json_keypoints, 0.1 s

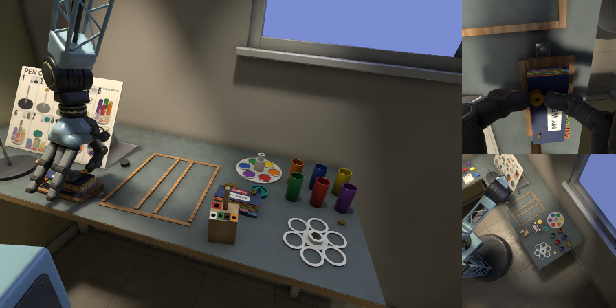R 623 158 852, -8 4 -100, -94 34 8, 16, tips 0 -23 157, 30 111 168, 0 16 160, -30 116 164. Camera 55 -239 1268, 88 -4 -48, 1 -100 9
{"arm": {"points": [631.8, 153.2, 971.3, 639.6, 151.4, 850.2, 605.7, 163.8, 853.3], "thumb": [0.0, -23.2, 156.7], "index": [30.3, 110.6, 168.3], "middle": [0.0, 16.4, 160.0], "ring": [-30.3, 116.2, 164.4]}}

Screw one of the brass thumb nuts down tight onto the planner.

{"arm": {"points": [629.7, 149.0, 971.2, 630.6, 149.5, 850.7, 615.9, 164.4, 852.5], "thumb": [0.0, -21.9, 156.7], "index": [30.3, 112.0, 167.0], "middle": [0.0, 13.6, 158.7], "ring": [-30.3, 116.8, 164.0]}}
